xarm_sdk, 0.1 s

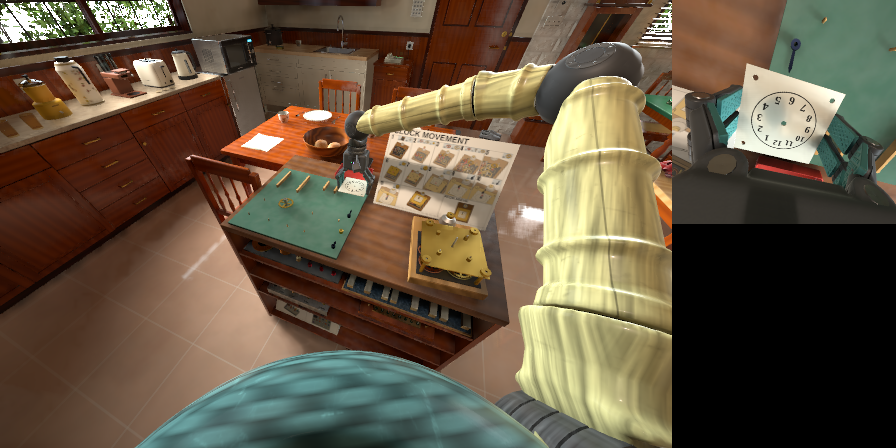R 825 -161 88, -2 -1 -100, 46 89 -1, 99. Base. Camera 131 -10 605, 70 -8 -71, -11 -99 0
arm.set_servo_cartesian([825.3, -161.2, 87.8, -179.3, -0.7, 152.8])
arm.set_gripper_position(754)
base.move(0.0, 0.0, 0.0)

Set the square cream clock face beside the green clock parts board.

arm.set_servo_cartesian([869.3, -130.3, 76.5, -179.9, -0.5, 152.3])
arm.set_gripper_position(712)
base.move(-0.1, 0.0, 0.0)
